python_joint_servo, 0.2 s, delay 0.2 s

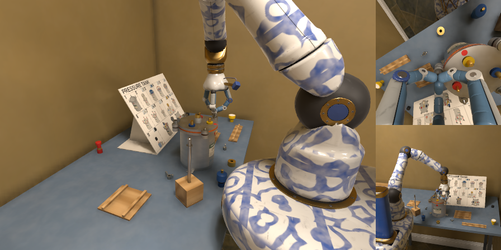R joints 0 39 -63 111 38 54 -112, 330 -326 190, -4 -5 -100, 86 50 -6, 4, tips 0 -11 131, 9 3 129, -8 5 129. Torso joints 583. Base. Camera 179 435 453, 30 -87 -38, -95 -33 0
arm.servo_j([0.006, 0.673, -1.099, 1.944, 0.670, 0.947, -1.950])
arm.gripper.move(0.004)
arm.move_thumb(0.000, -0.011, 0.131)
arm.move_index(0.009, 0.003, 0.129)
arm.move_middle(-0.008, 0.005, 0.129)
torso.move(0.583)
base.move(0.000, 0.000, 0.000)

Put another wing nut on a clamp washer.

arm.servo_j([0.004, 0.671, -1.102, 1.938, 0.665, 0.954, -1.945])
arm.gripper.move(0.000)
arm.move_thumb(0.000, -0.007, 0.131)
arm.move_index(0.004, 0.003, 0.130)
arm.move_middle(-0.004, 0.003, 0.130)
torso.move(0.582)
